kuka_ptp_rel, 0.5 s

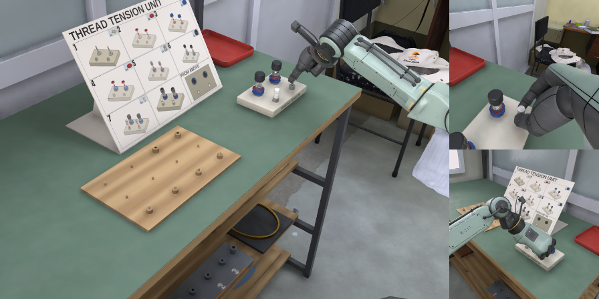R joints -1 2 106 -33 -75 89, 616 -93 69, 49 9 -87, 19 -98 0, 0, tips 20 44 148, 23 70 150, 8 54 76, -14 52 67. Torso joints 761. Camera 4 1029 721, 48 -64 -59, -77 -63 6

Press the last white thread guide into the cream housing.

PTP_REL {A1 -0.16, A2 -0.50, A3 -1.00, A4 -0.30, A5 1.16, A6 0.98}
SET_thumb({thumb_x 0.9, thumb_y 1.0, thumb_z 0.0})
